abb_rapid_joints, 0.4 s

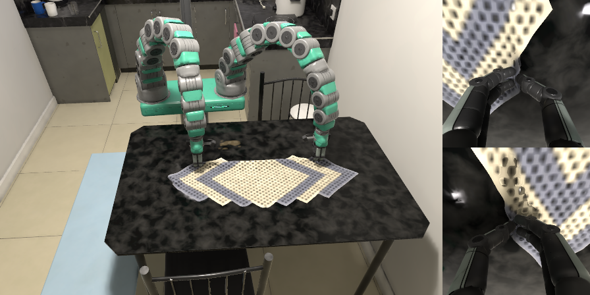R joints -18 12 -11 27 28 13 11, 530 5 777, 1 0 -100, 100 -4 1, 0, tips 0 -10 145, 12 5 146, -12 7 147. L joints 24 15 10 21 -19 16 -30, 552 556 779, 1 0 -100, -100 4 -1, 0, tips 0 7 146, 12 -9 147, -12 -9 146. Camera 1634 15 1818, -75 7 -65, 10 99 -1
T_ROB_R: MoveAbsJ [-17.5,12.2,-10.7,26.6,28.0,12.6,10.6], vmax, fine, tool0;
T_ROB_R: g_MoveTo 0.0;
T_ROB_R: Set_thumb [0.0,-9.6,145.1];
T_ROB_R: Set_index [11.5,5.0,146.3];
T_ROB_R: Set_middle [-11.5,6.5,146.9];
T_ROB_L: MoveAbsJ [24.5,15.3,10.2,21.1,-18.6,16.3,-29.5], vmax, fine, tool0;
T_ROB_L: g_MoveTo 0.0;
T_ROB_L: Set_thumb [0.0,7.3,146.0];
T_ROB_L: Set_index [11.5,-9.5,146.9];
T_ROB_L: Set_middle [-11.5,-9.1,146.3];

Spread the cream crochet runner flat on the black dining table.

T_ROB_R: MoveAbsJ [-21.2,11.1,-9.9,28.5,29.6,11.5,9.8], vmax, fine, tool0;
T_ROB_R: Set_thumb [0.0,5.8,137.6];
T_ROB_R: Set_index [11.5,-5.9,141.1];
T_ROB_R: Set_middle [-11.5,-6.2,141.2];
T_ROB_L: MoveAbsJ [28.0,14.2,10.0,23.1,-20.6,15.1,-29.4], vmax, fine, tool0;
T_ROB_L: Set_thumb [0.0,-9.1,137.7];
T_ROB_L: Set_index [11.5,3.8,141.1];
T_ROB_L: Set_middle [-11.5,2.5,141.1];
